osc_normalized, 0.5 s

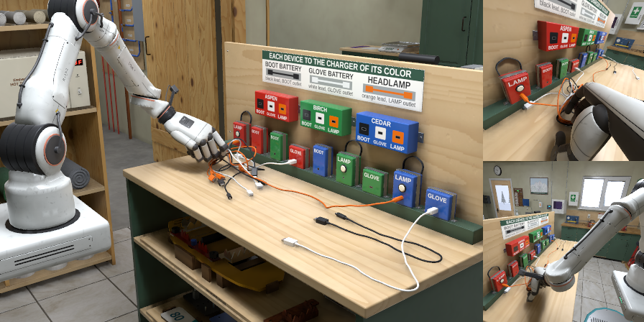R 667 212 28, 42 16 -89, 39 -92 2, 28, tips 24 34 154, 23 104 156, 9 62 105, -14 57 95, -30 55 85. Base. Camera -276 -1300 570, 55 78 -30, 81 -58 -2

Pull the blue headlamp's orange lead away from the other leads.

[-0.094, -0.145, 0.285, -0.001, -0.003, 0.106, 0.61, 0.000, 0.000, 0.000, 0.000, -0.006, 0.004, 0.000, 0.000, 0.000, 0.000, 0.000, 0.000, 0.000, 0.000, 0.000, 0.000, 0.000, 0.000]
